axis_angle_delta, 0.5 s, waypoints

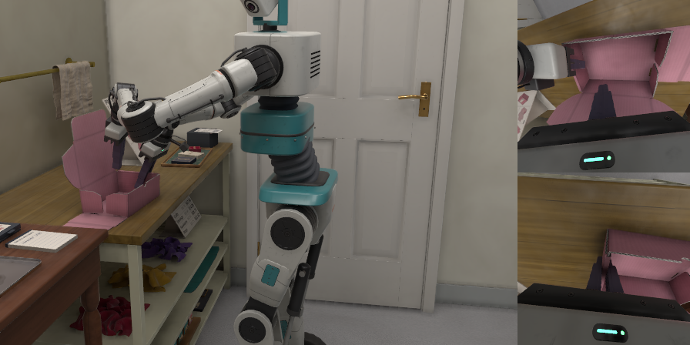R 518 -14 34, 44 0 -90, -1 100 0, 9. L 540 91 129, 31 -28 -91, 0 96 -29, 0. Base. Camera -331 1634 577, 25 -93 -26, -97 -26 1

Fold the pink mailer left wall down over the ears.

right position: 0.0 -6.5 -0.1; rotation: 0.62 0.78 -0.01 0.2; gripper: 0.0
left position: -2.2 10.3 -1.9; rotation: 0.93 -0.35 0.07 14.0
base: 0.0 0.0 0.0
